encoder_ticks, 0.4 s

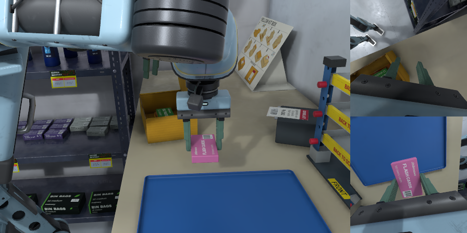R joints 112 55 -112 116 82 -72 -2, 423 -271 112, 0 -1 -100, -89 45 0, 57. L joints 77 35 -54 91 61 -114 -15, 510 261 139, -10 13 -99, 85 52 -2, 44. Torso joints 460. Base. Camera 106 -812 454, 39 83 -40, 90 -44 -5
3326,2677,776,3363,2983,1228,2029,57,2920,2443,1439,3080,2741,750,1873,44,460,0,0,2048

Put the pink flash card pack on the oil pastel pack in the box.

3315,2526,807,3372,2990,1211,2127,54,2918,2443,1438,3079,2740,752,1872,44,460,0,0,2048
